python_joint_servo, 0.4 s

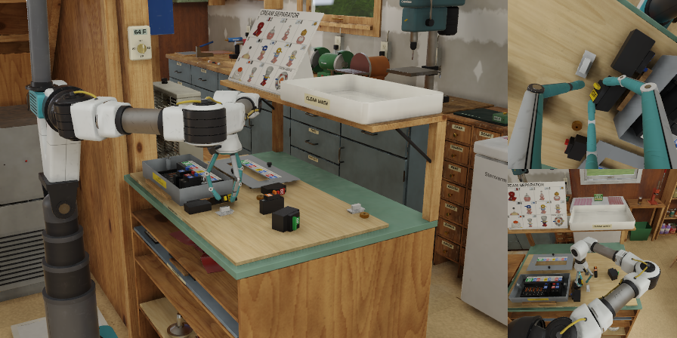R joints 97 58 -97 108 -89 86 142, 469 -223 923, 0 0 -100, 3 100 0, 42, tips 0 -23 198, 28 14 199, -26 13 200. Torso joints 335. Base. Camera -300 -1802 1558, 46 84 -30, 88 -48 -1
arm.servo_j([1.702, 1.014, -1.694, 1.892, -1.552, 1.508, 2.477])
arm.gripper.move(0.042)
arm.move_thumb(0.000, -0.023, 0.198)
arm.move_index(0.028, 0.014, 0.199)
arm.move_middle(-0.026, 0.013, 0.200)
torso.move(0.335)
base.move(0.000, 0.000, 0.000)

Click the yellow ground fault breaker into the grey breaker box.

arm.servo_j([1.776, 0.796, -1.747, 1.856, -1.591, 1.688, 2.647])
arm.gripper.move(0.026)
arm.move_index(0.020, 0.012, 0.198)
arm.move_middle(-0.019, 0.011, 0.198)
